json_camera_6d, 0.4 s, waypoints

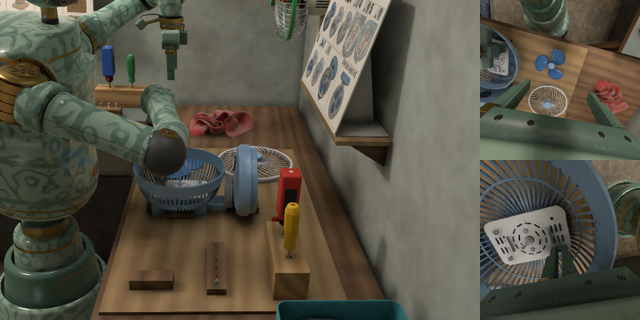R -209 43 1323, -4 90 43, -100 -2 -6, 8. L -197 -262 1448, -3 90 43, -6 -43 90, 110. Base. Camera 700, 4 -90 -43
{"right": {"position": [-0.209, 0.043, 1.323], "rotation": [0.042, 0.436, -0.899, -0.998, -0.018, -0.056], "gripper": 0.008}, "left": {"position": [-0.197, -0.262, 1.448], "rotation": [-0.998, -0.005, -0.069, -0.061, -0.431, 0.900], "gripper": 0.110}, "base": [0.000, 0.000, 0.000]}

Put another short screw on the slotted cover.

{"right": {"position": [-0.209, 0.047, 1.325], "rotation": [0.043, 0.436, -0.899, -0.998, -0.016, -0.056], "gripper": 0.007}, "left": {"position": [-0.197, -0.262, 1.448], "rotation": [-0.998, -0.005, -0.069, -0.061, -0.431, 0.900], "gripper": 0.110}, "base": [0.000, 0.000, 0.000]}
